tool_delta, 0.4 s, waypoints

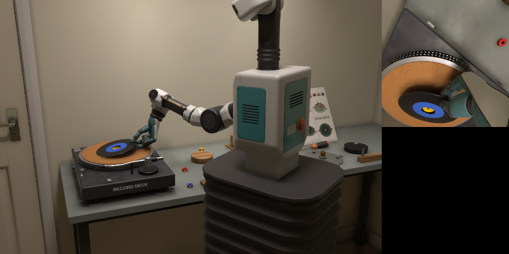R -254 578 1693, -87 34 -36, 36 93 2, 0, tips 13 43 124, 24 52 126, 5 54 125, -10 43 56, -22 41 51. Base. Camera 716, 0 29 96, 100 1 0

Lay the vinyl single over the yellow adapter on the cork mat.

R500505502482502501500t507539477i493479489m499481490r500499500l501499501 B500500500
